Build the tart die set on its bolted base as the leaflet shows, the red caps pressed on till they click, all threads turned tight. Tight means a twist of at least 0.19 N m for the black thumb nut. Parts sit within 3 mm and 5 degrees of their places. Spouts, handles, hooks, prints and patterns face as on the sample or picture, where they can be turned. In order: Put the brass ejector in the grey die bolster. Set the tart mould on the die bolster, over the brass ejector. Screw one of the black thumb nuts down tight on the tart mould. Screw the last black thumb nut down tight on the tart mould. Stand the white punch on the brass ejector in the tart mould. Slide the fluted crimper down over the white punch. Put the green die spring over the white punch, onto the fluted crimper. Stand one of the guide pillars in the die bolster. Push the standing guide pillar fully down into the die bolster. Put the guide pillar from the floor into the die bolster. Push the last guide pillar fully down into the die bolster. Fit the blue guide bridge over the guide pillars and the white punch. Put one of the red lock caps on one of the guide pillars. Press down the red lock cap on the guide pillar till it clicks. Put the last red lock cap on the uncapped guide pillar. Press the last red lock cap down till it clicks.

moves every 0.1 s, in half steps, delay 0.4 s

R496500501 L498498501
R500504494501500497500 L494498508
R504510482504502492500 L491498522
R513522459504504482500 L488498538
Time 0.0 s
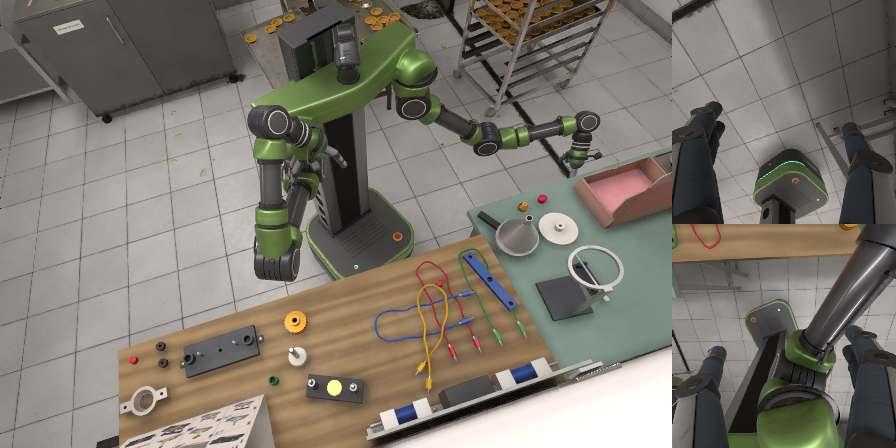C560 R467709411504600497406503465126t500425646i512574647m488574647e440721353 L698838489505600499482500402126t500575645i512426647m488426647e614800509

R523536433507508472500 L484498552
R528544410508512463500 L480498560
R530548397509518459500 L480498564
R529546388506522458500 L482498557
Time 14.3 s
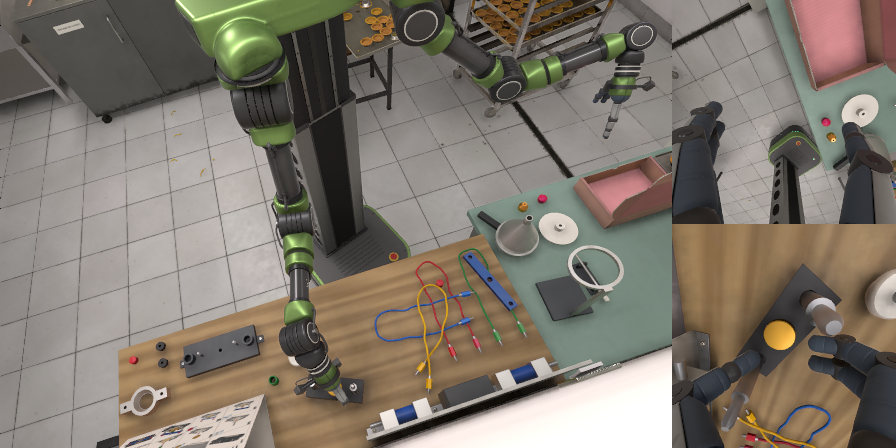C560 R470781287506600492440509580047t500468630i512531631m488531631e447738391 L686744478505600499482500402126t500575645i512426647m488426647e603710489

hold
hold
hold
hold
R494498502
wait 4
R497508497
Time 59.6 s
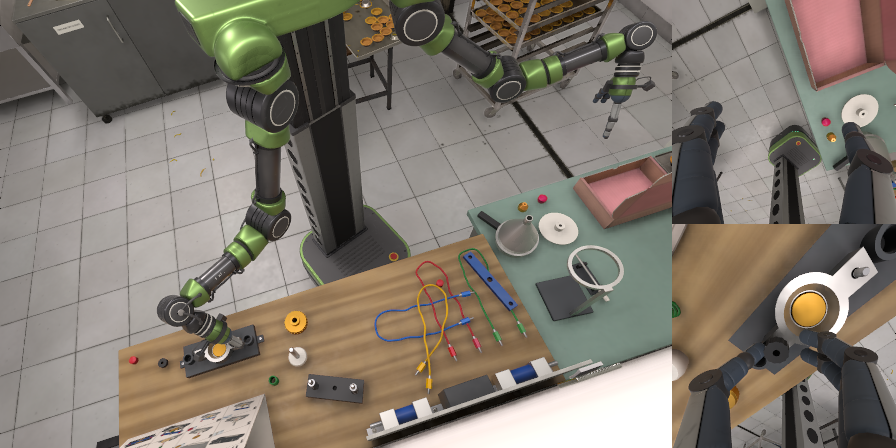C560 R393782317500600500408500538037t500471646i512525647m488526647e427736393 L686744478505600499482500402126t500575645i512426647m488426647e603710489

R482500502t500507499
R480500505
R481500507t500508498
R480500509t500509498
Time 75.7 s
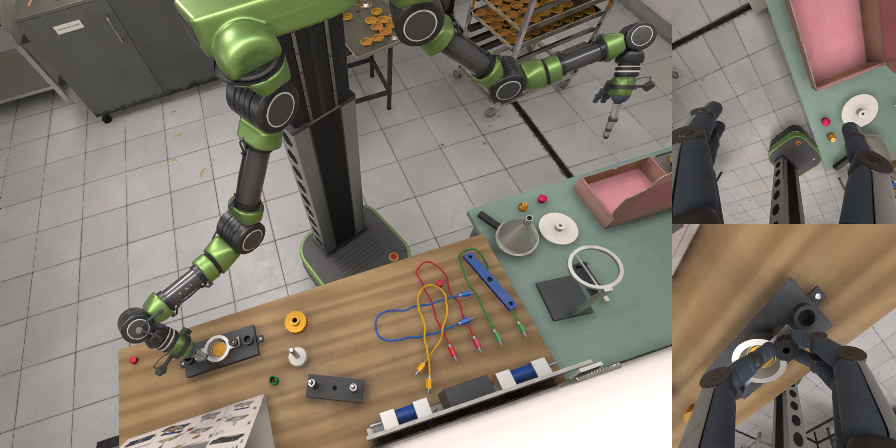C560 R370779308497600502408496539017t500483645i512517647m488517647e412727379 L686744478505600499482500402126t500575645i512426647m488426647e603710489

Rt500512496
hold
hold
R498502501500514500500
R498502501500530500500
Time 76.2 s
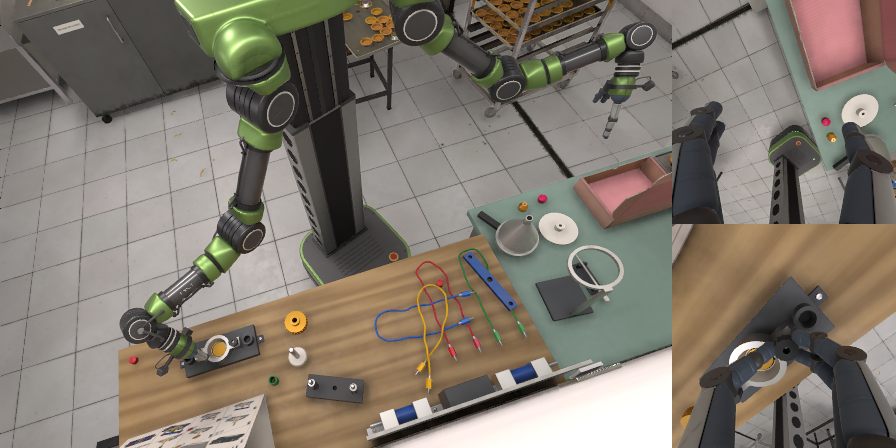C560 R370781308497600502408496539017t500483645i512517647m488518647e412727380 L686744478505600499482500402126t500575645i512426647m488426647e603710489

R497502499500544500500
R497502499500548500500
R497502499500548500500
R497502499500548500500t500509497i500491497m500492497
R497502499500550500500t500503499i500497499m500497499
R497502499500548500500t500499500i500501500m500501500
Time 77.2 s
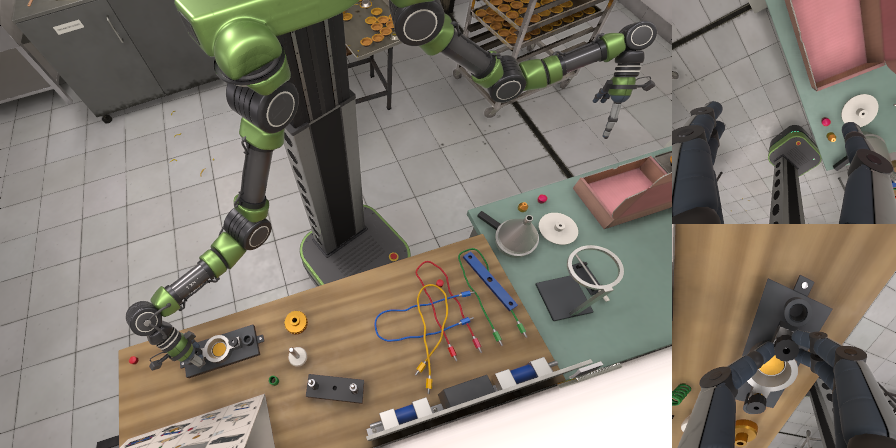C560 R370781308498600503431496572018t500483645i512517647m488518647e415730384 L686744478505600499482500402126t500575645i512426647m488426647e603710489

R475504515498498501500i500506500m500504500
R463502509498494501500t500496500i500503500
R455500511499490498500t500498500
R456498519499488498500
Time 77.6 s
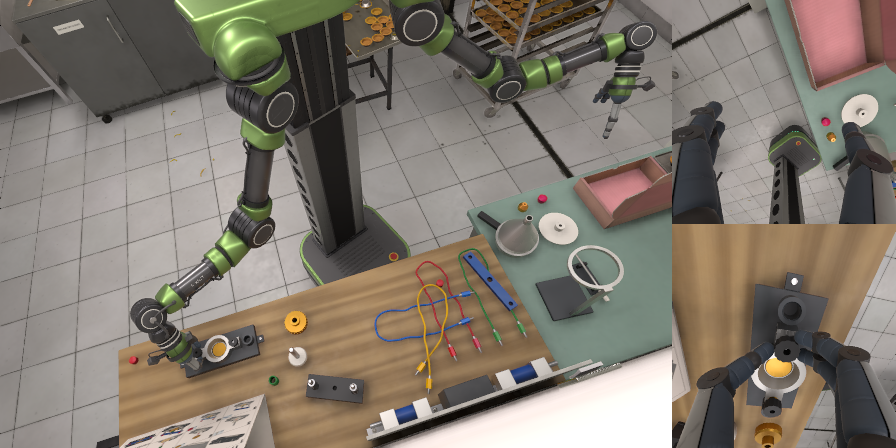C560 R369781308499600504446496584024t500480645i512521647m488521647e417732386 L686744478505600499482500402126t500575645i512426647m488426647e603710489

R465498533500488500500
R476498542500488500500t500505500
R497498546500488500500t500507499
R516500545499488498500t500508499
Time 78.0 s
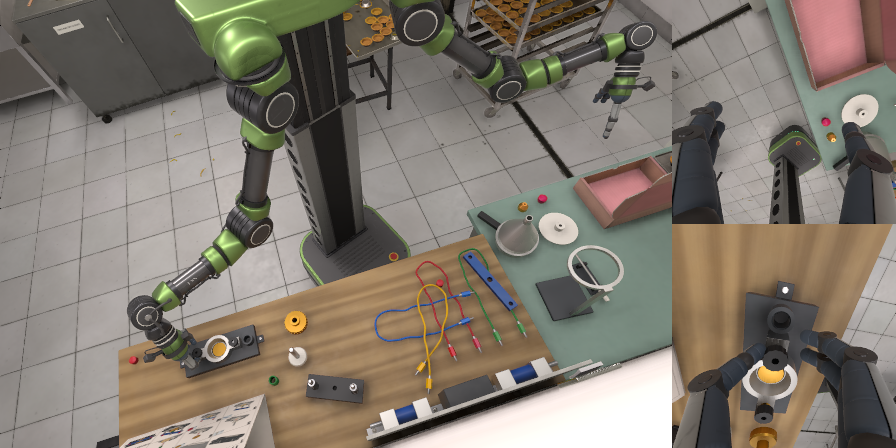C560 R365782310499600503444497583038t500470646i512526647m488525647e415731386 L686744478505600499482500402126t500575645i512426647m488426647e603710489

R533500535499486498500
R543502519500486500500
R545502495500486500500
R541504477502486499500t500495501
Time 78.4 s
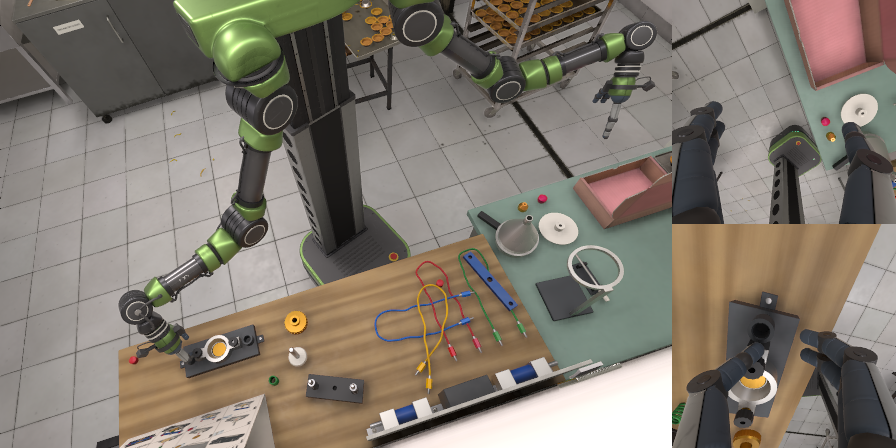C560 R359781314498600502440497580037t500471646i512526647m488525647e413730387 L686744477505600499482500402126t500575645i512426647m488426647e603710489

R527504463502486499500t500493502
R513504453500488500500t500490502
R494502451500488500500t500490502
R476500455498490501500t500492501
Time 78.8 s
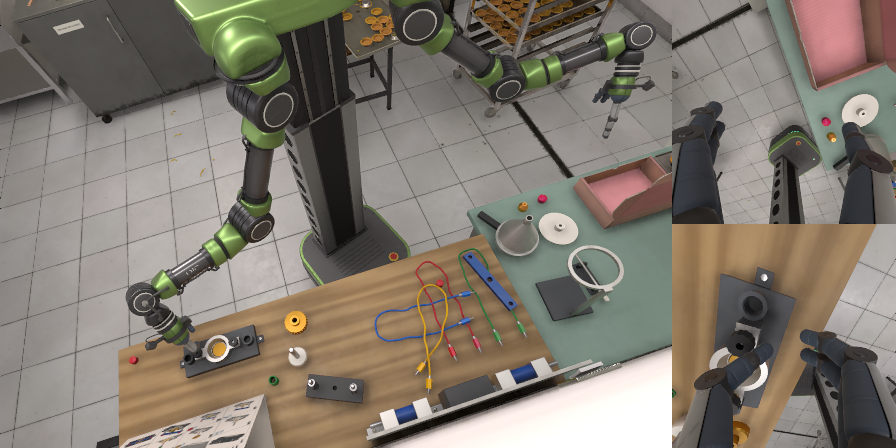C560 R365781319498600502434498575028t500480644i512526647m488525647e416733391 L686744478505600499482500402126t500575645i512426647m488426647e603710489

R462500471499490498500t500496500
R456500488499490498500
R455498505497488499500t500502500
R458498521498488501500t500504500
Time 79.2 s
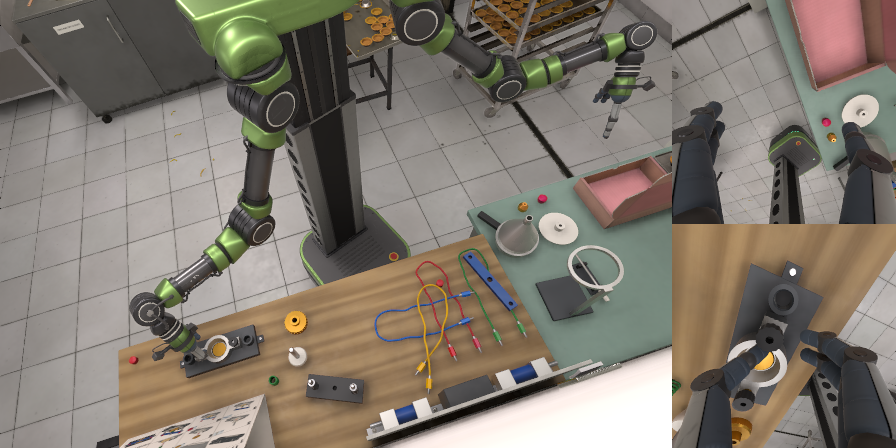C560 R369782313499600502429497570036t500472646i512526647m488525647e416731387 L686745478505600499482500402126t500575645i512426647m488426647e603710489

R471498533498488501500t500506500
R483498542500488500500t500508499
R503500546501488497500t500508499
R521500543501486497500t500506499
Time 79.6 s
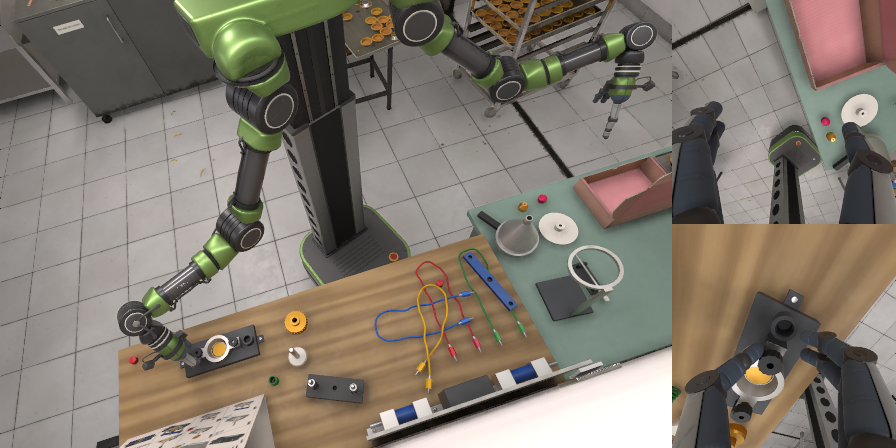C560 R363782309499600502425498566040t500468646i512526647m488525647e410727382 L686744477505600499482500402126t500575645i512426647m488426647e603710489

R537500527500486500500
R544502512500486500500t500498500
R544502491500488500500t500496500
R540504476499488498500t500493501
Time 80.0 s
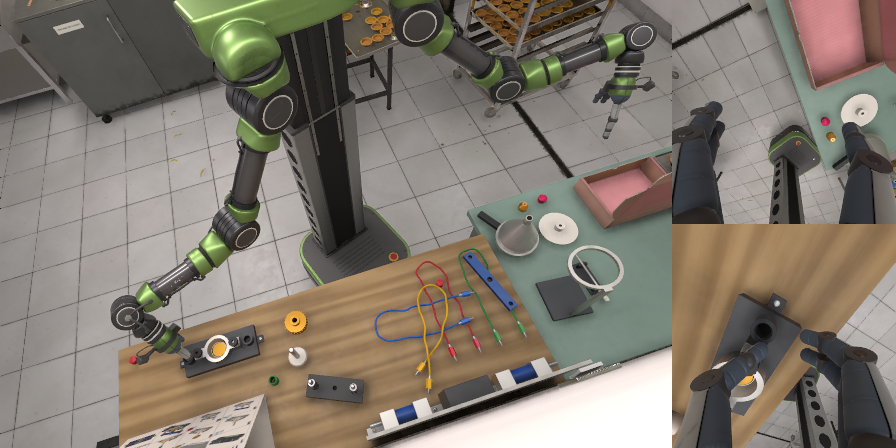C560 R358782314499600501421498561033t500476645i512526647m488525647e408727384 L686744477505600499482500402126t500575645i512426647m488426647e603710489

R527502461499488498500t500491502
R511502452500488500500t500489503
R491500448500488500500t500490502
R472502457500490500500
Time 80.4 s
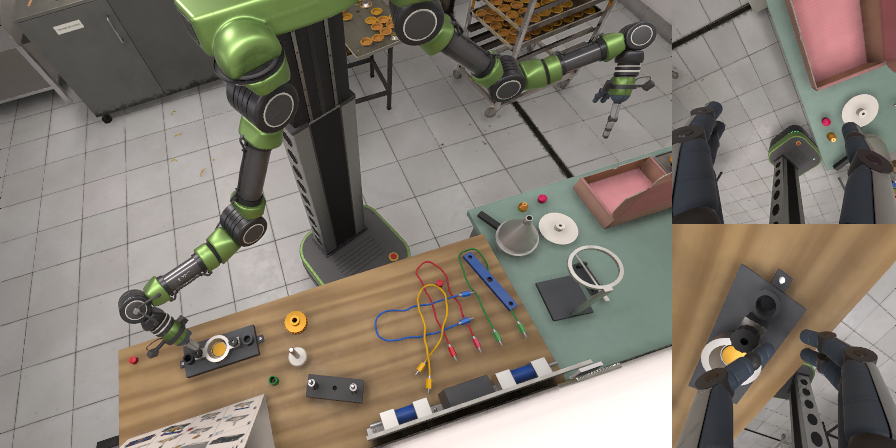C560 R364781317499600501417499555027t500481644i512526647m488525647e412730386 L686744478505600499482500402126t500575645i512426647m488426647e603710489

R461500473499490498500
R455498492497490499500t500502500
R457496511498488501500t500504500
R462498526498488501500
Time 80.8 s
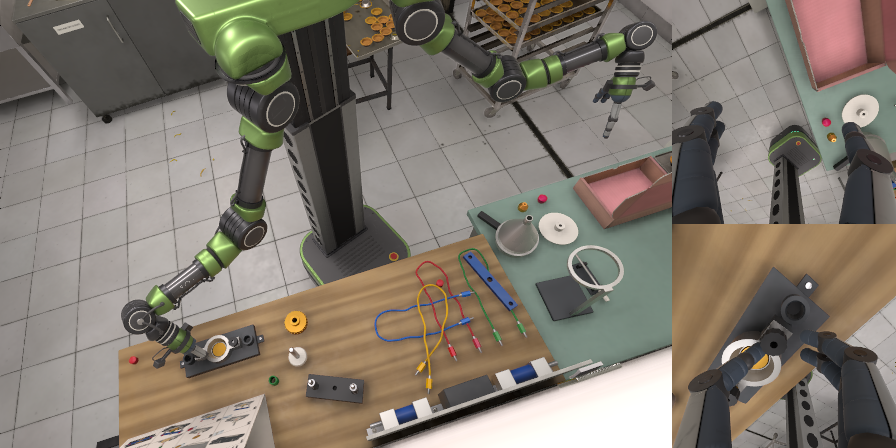C560 R368782311499600501413499549038t500471646i512526647m488525647e411728382 L686745478505600499482500402126t500575645i512426647m488426647e603710489

R474500536500488500500t500506499
R488500544502488499500t500507499
R509500545502488499500t500505499
R526500540500488500500
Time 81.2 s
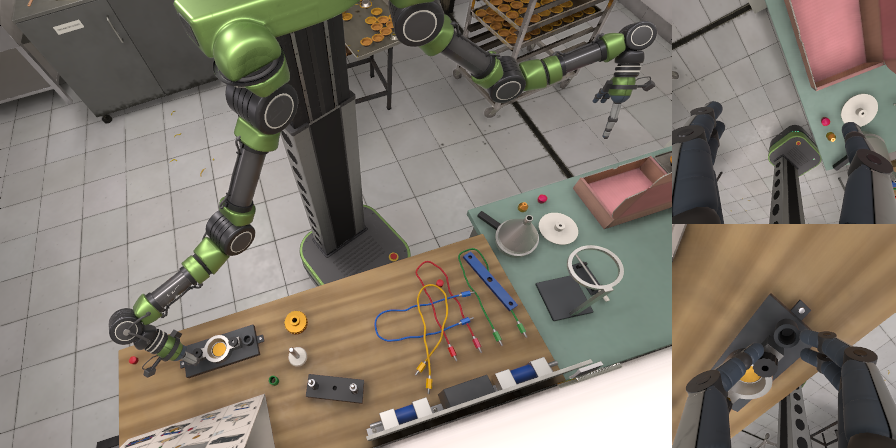C560 R361782307500600500410500543040t500468646i512526647m488525647e405723377 L686744478505600499482500402126t500575645i512426647m488426647e603710489

R541502526500488500500t500498500
R546502512499488498500
R537502502t500495501
R523502498t500493501
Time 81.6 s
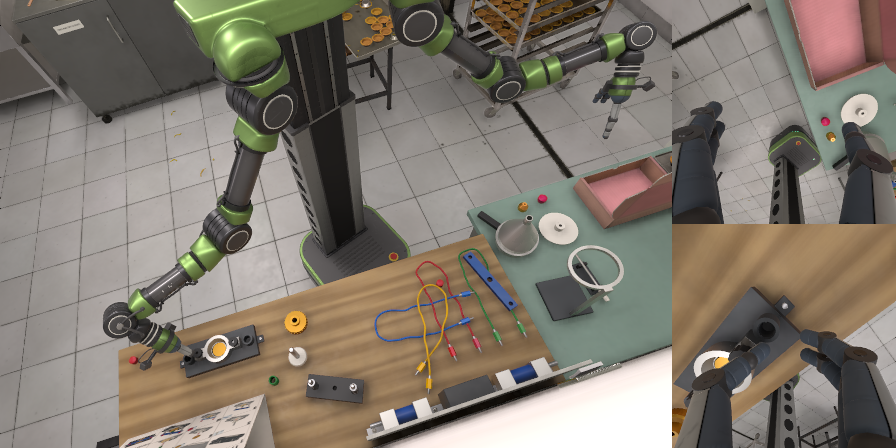C560 R357782313500600500407500538031t500477645i512526647m488525647e404723379 L686744477505600499482500402126t500575645i512426647m488426647e603710489

R508502499500498500500t500492501
hold
Rt500496501
hold
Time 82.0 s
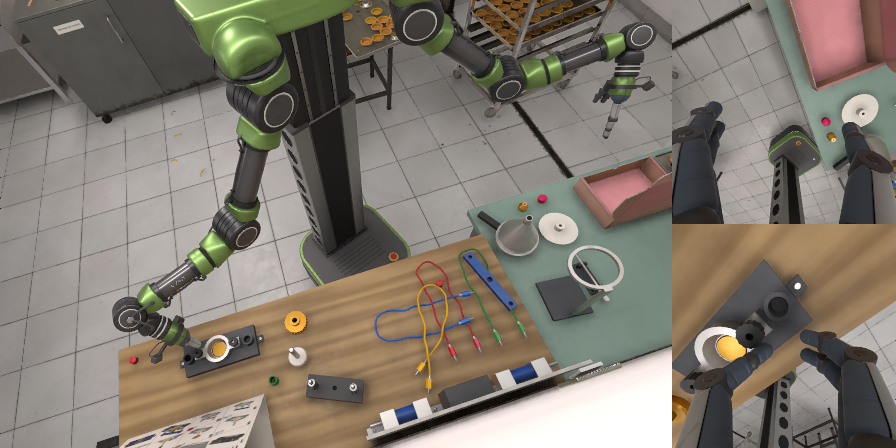C560 R364782316500600500405500532030t500479644i512526647m488525647e409727382 L686744478505600499482500402126t500575645i512426647m488426647e603710489

hold
Rt500501500
Rt500503500
hold
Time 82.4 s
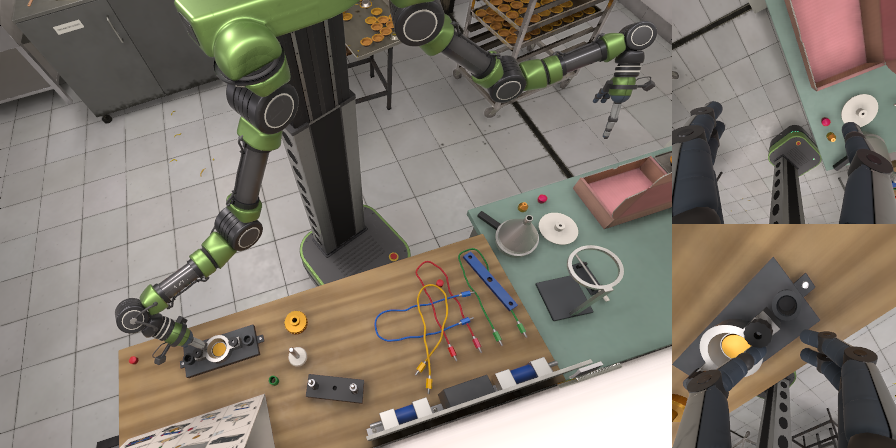C560 R365782316500600500405500531037t500471645i512526647m488525647e409727382 L686744478505600499482500402126t500575645i512426647m488426647e603710489

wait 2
Rt500502500
R500498500t500502499
R507498489
R513498476
R513500464
R505498460500500500500
R493498460
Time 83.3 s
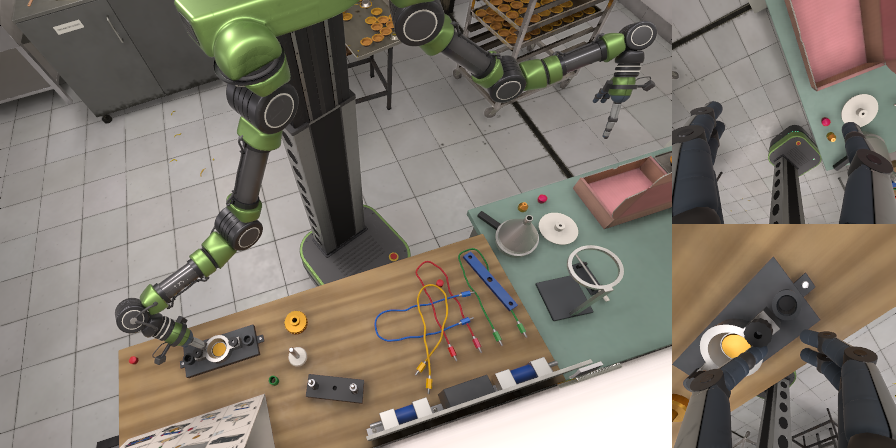C560 R365782316500600500405500531035t500473646i512526647m488525647e409727383 L686744478505600499482500402126t500575645i512426647m488426647e603710489

R480500467
R468500475
R461500486t500503500
R458500500t500504500
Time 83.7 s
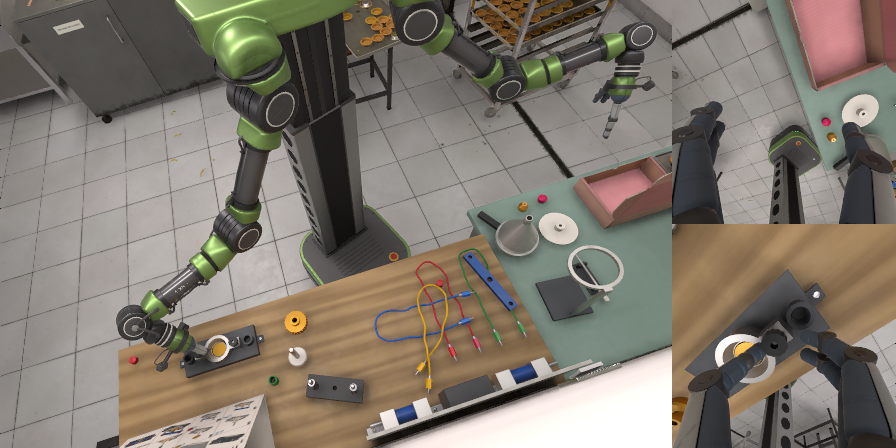C560 R368782311500600500405500531036t500472645i512526647m488525647e409726380 L686744478505600499482500402126t500575645i512426647m488426647e603710489

R460500512
R466500524t500506499
R474500534
R486498539
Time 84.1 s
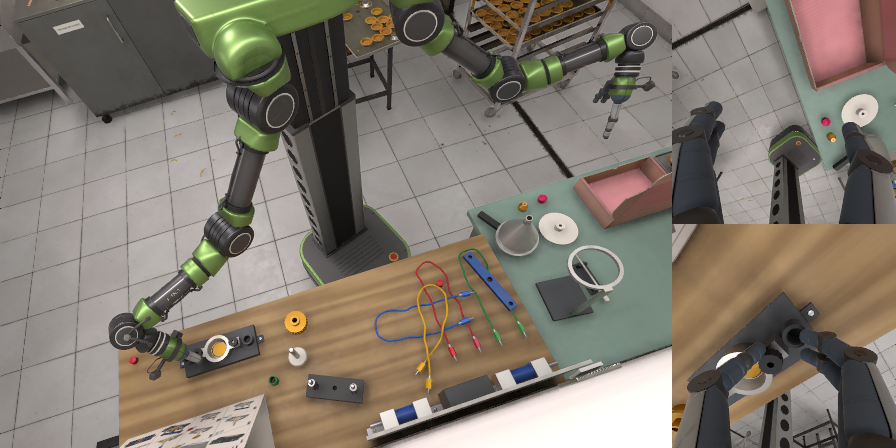C560 R363782306501600500405500531038t500471646i512526647m488525647e405722375 L686744478505600499482500402126t500575645i512426647m488426647e603710489

R499498540
R512498536t500499500
R525500529t500498501
R534500518t500496501
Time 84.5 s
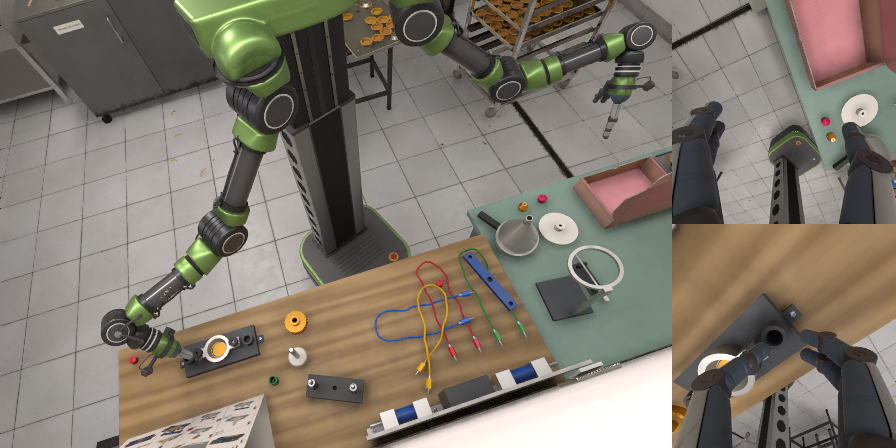C560 R358782309500600500405500531032t500476645i512526647m488525647e402720375 L686744477505600499482500402126t500575645i512426647m488426647e603710489

R539502508
R540502493t500494501
R536502483t500492501
R525500481t500491501
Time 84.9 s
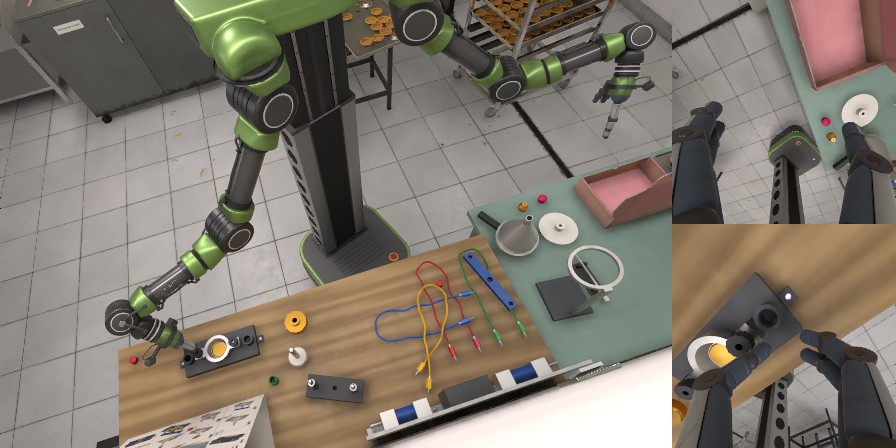C560 R360782315500600500405500531030t500478645i512526647m488525647e405724380 L686744478505600499482500402126t500575645i512426647m488426647e603710489

Rt500492501
hold
Rt500500501
Rt500503500
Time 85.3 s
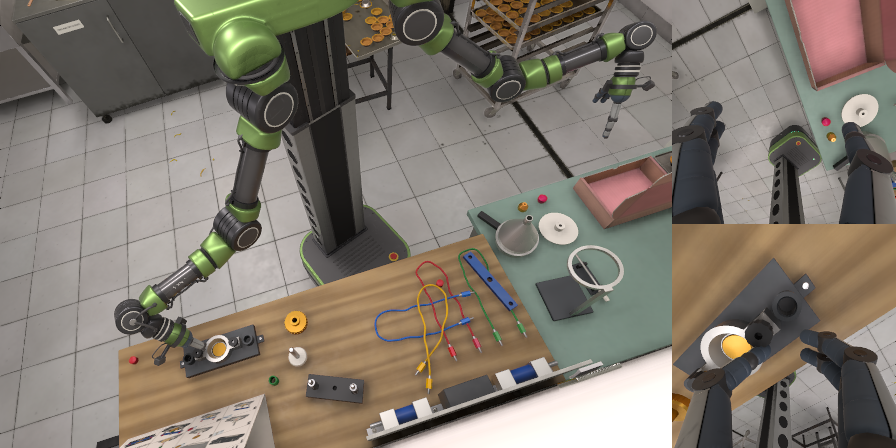C560 R366782315500600500405500531033t500476645i512526647m488525647e409727382 L686744478505600499482500402126t500575645i512426647m488426647e603710489

hold
Rt500504499
hold
R496500501t500504499
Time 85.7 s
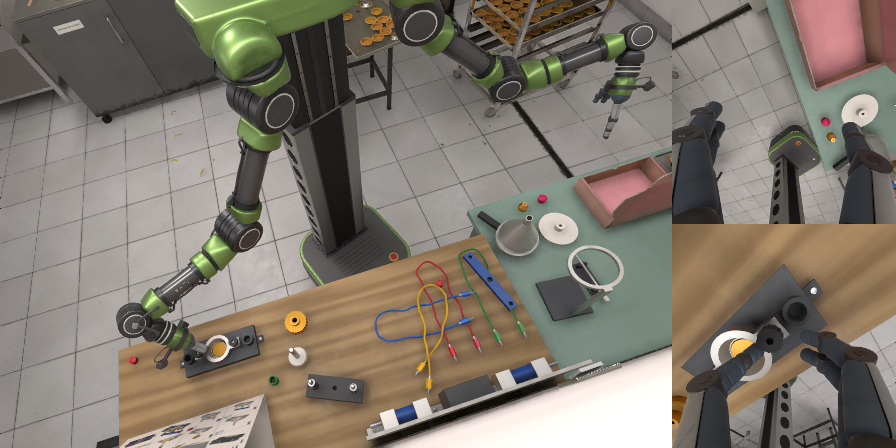C560 R367782313500600500405500531039t500470646i512526647m488525647e410727381 L686744478505600499482500402126t500575645i512426647m488426647e603710489

hold
hold
Rt500504500
hold
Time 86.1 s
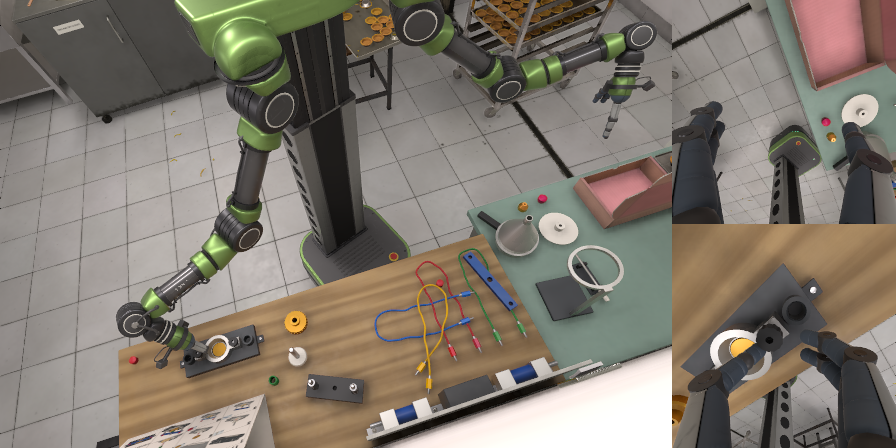C560 R367782313500600500405500531037t500471646i512526647m488525647e410727381 L686744478505600499482500402126t500575645i512426647m488426647e603710489

Rt500505499
hold
R496500499t500506499
R496500495t500506499
R497500491
R495498487
R497498484
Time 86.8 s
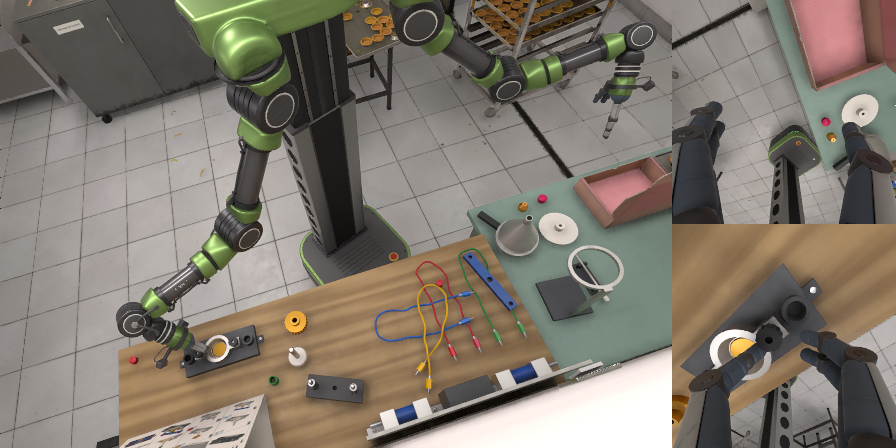C560 R367782313500600500405500531036t500472646i512526647m488525647e410727381 L686744478505600499482500402126t500575645i512426647m488426647e603710489

R493500481t500506498
R492500482
R490500482
R486498484
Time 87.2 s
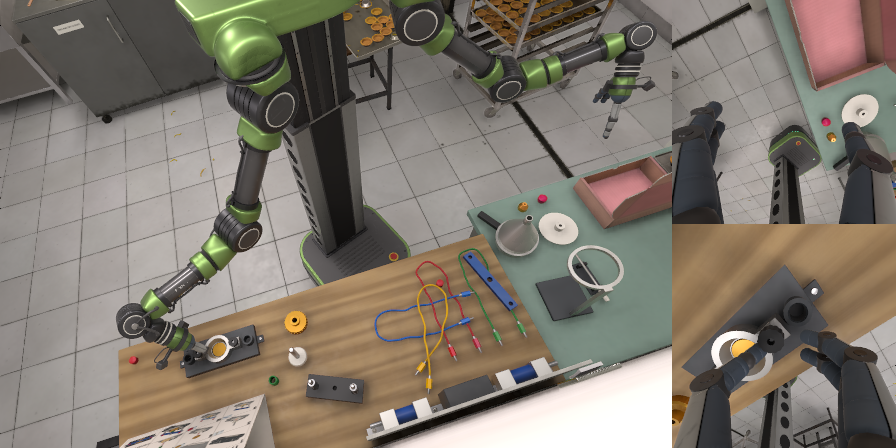C560 R367782313501600500405500531036t500473646i512526647m488525647e409726380 L686744478505600499482500402126t500575645i512426647m488426647e603710489

R485498486
R483500489t500508498
R483500493
R482498496
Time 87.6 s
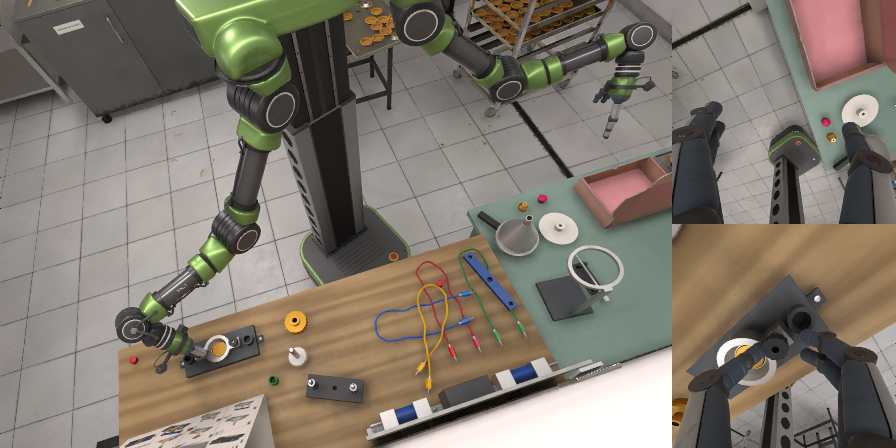C560 R367782310501600500405500530036t500472646i512526647m488525647e408725379 L686744478505600499482500402126t500575645i512426647m488426647e603710489

R480498498t500509498
R479500501
R480500503t500510498
R479500507
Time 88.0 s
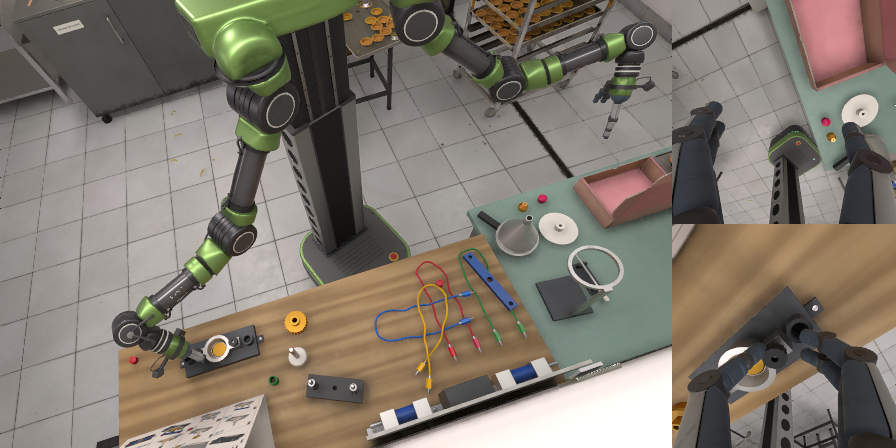C560 R366782307501600500405501531037t500472646i512526647m488525647e407723376 L686744478505600499482500402126t500575645i512426647m488426647e603710489

R482500508
R483500512
R485500512
R487498513t500500501
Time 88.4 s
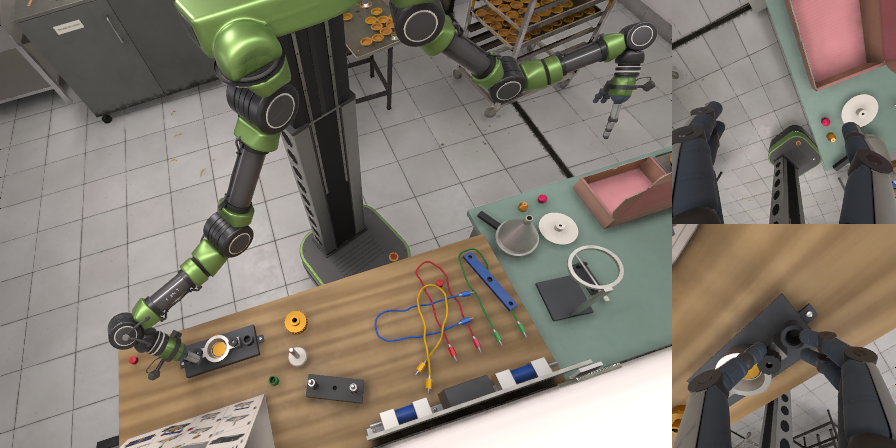C560 R363782306500600500405500531036t500472645i512526647m488525647e405721375 L686744477505600499482500402126t500575645i512426647m488426647e603710489

R489498510t500498501
R491500511t500496501
R492500513t500495501
R493500515t500494501
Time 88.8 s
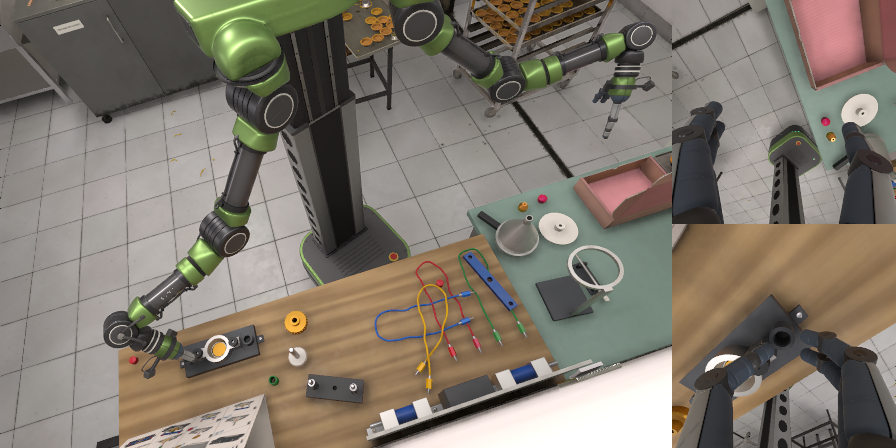C560 R360782307500600500405500531027t500481644i512526647m488525647e403720375 L686744478505600499482500402126t500575645i512426647m488426647e603710489

R495500516t500494501
R498500518t500494501
R500500519t500494501
R505502520t500494501
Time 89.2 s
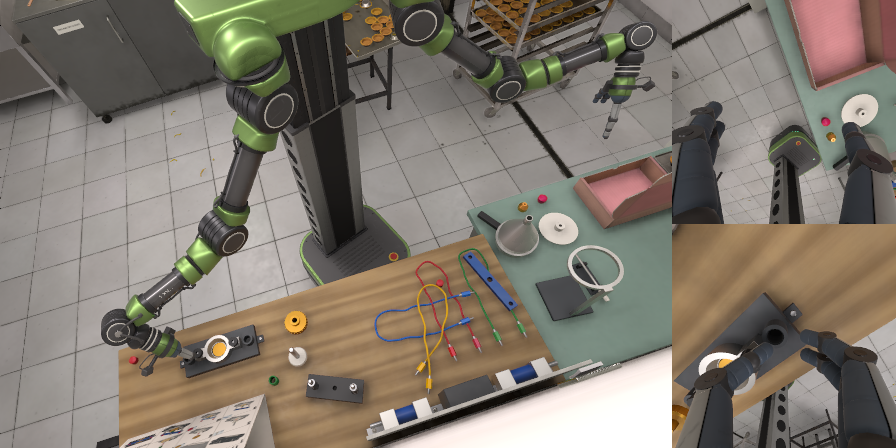C560 R358782309500600500405500531029t500479644i512526647m488525647e402720375 L686744477505600499482500402126t500575645i512426647m488426647e603710489

R507502519t500494501
R510502518t500494501
R512502515
R515502512t500493501
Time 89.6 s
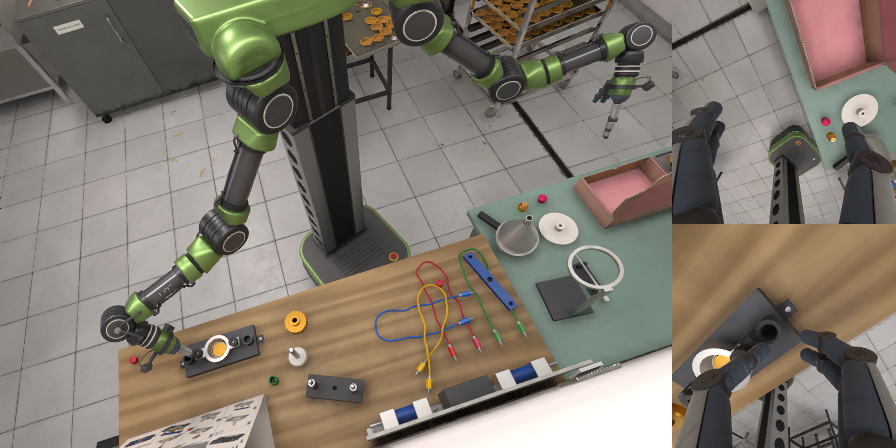C560 R357781311500600500405500531033t500476645i512526647m488525647e402721377 L686744478505600499482500402126t500575645i512426647m488426647e603710489

R517502511
R518502511
R520502508t500491502
R520502504
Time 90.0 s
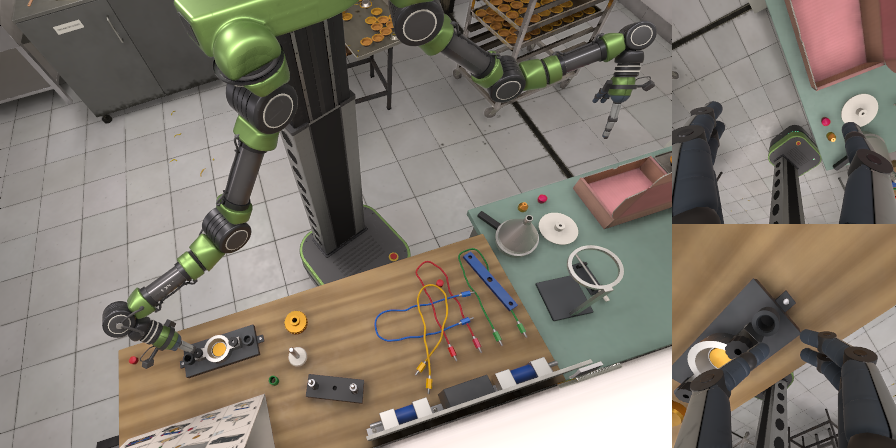C560 R358781314500600500405500531033t500475645i512526647m488525647e404723379 L686744478505600499482500402126t500575645i512426647m488426647e603710489

R521502499t500491502
R520502497t500490502
R520502495
Rt500487503
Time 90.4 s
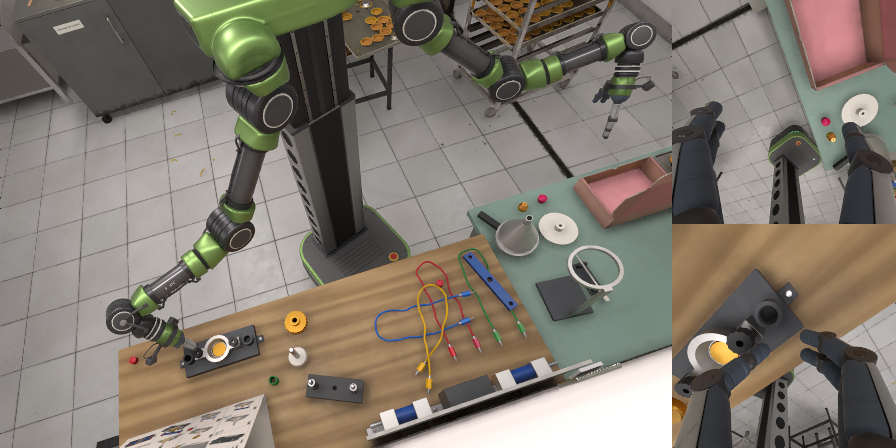C560 R360781315500600500405500531033t500476645i512526647m488525647e405724380 L686744478505600499482500402126t500575645i512426647m488426647e603710489

Rt500486503
Rt500485503
Rt500486502
hold
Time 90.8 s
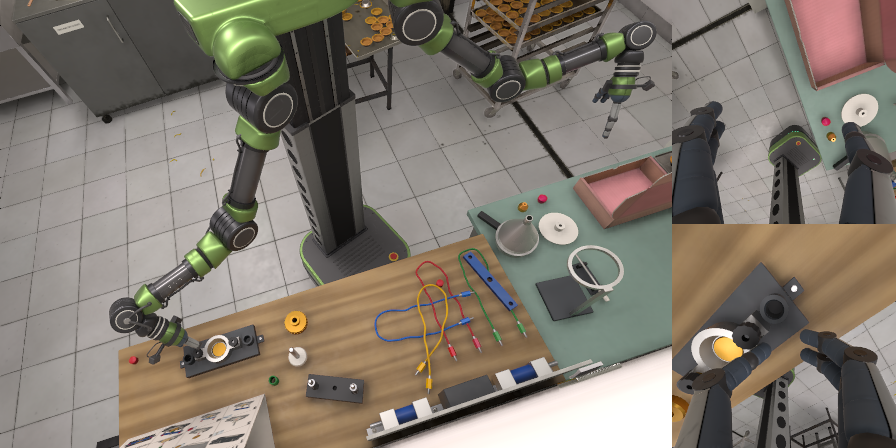C560 R362781316500600500405500531031t500477645i512526647m488525647e407726381 L686744478505600499482500402126t500575645i512426647m488426647e603710489

hold
R502502499t500488501
R501502508t500488501
R507502508
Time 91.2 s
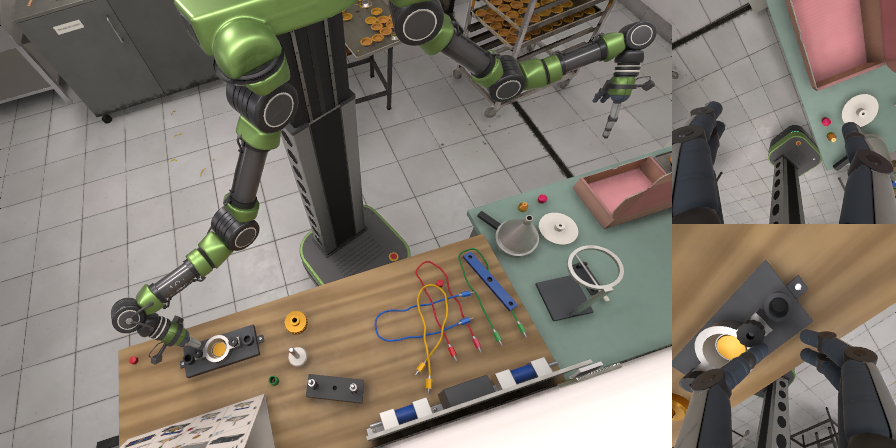C560 R363781316500600500405500531034t500474646i512526647m488525647e408726382 L686744478505600499482500402126t500575645i512426647m488426647e603710489

R521502499
R530500488t500502500
R532498476t500506499i500498500m500499500
R525498468500498500500i500494500m500494500
R518498460500494500500t500507499
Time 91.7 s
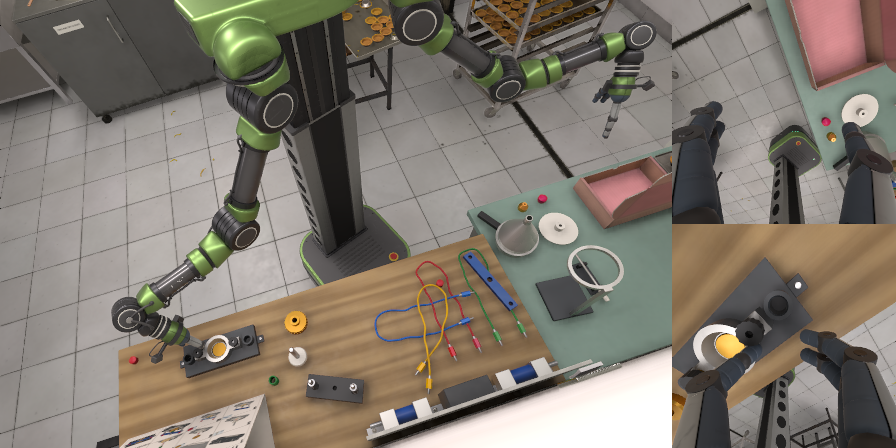C560 R363782317500600500405500531044t500464647i512526647m488525647e408727382 L686744478505600499482500402126t500575645i512426647m488426647e603710489

R509498465500492500500t500507499i500494499m500494499
R503498478i500494500m500494500
Rt500506500i500494500m500495500
Rt500505500i500495500m500495500
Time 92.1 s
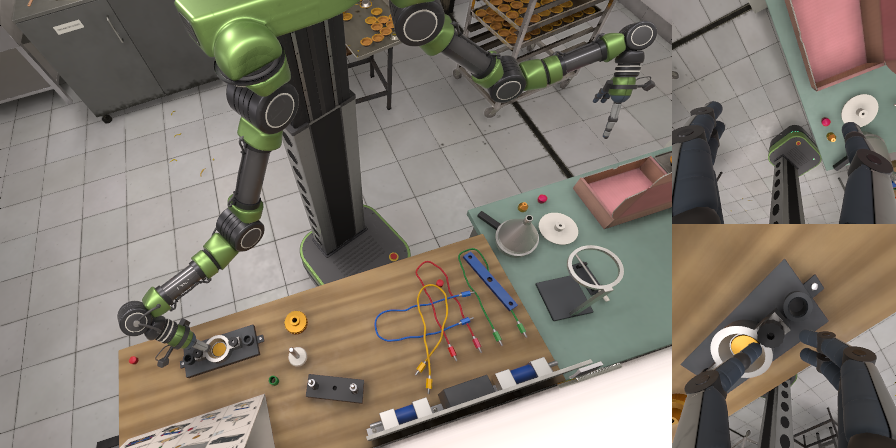C560 R368782313500600500405500531039t500467646i512524647m488524647e411727382 L686744478505600499482500402126t500575645i512426647m488426647e603710489

Rt500505500i500499499m500500499
Rt500505500m500501500
Rt500505500
Rt500501500i500498500m500499500
